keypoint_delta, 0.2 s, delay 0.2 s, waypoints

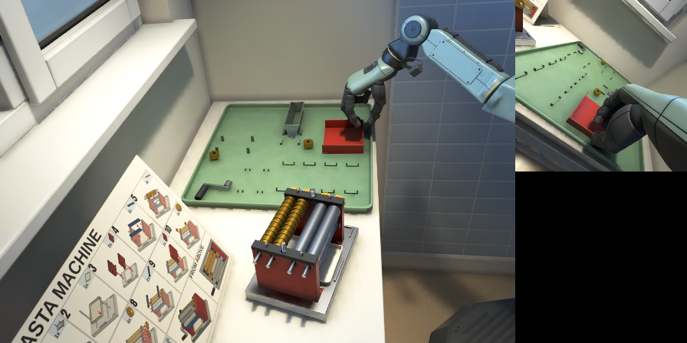R 214 647 1079, 1 100 0, -99 1 17, 16, tips 20 38 149, 31 73 150, 8 74 150, -13 48 80. Base. Camera 720, -7 59 81, 99 11 0

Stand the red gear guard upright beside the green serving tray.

R501530501495499500504499498t500502500i500500500m500499500r500500499 B499500500
